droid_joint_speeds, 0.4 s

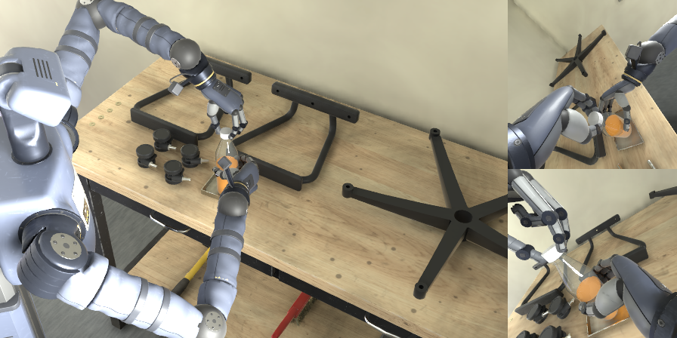R joints 53 16 -70 95 -122 27 -107, 486 195 992, -32 87 -37, 94 35 0, 52, tips 15 9 124, 21 76 125, 4 76 125, -13 75 121, -27 73 110. L joints 131 61 -119 121 95 -54 26, 482 196 1104, 0 1 -100, -83 55 1, 20, tips 16 -27 124, 23 -62 125, 5 -62 125, -10 -43 56, -22 -42 51. Torso joints 699. Camera 247 -1135 2211, 16 72 -67, 97 -23 0

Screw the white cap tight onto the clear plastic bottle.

[0.00, 0.01, 0.00, 0.00, 0.00, 0.00, 0.00, 0.61, -0.004, 0.001, 0.000, 0.000, 0.000, 0.000, 0.000, 0.000, 0.000, -0.001, -0.002, 0.002, 0.000, 0.000, 0.000, -0.90, -0.06, 0.93, -0.64, 1.09, -0.56, -2.42, 0.95, 0.000, 0.000, 0.000, 0.000, 0.000, 0.000, 0.000, 0.000, 0.000, 0.000, 0.000, 0.000, 0.000, 0.000, 0.000, 0.001]
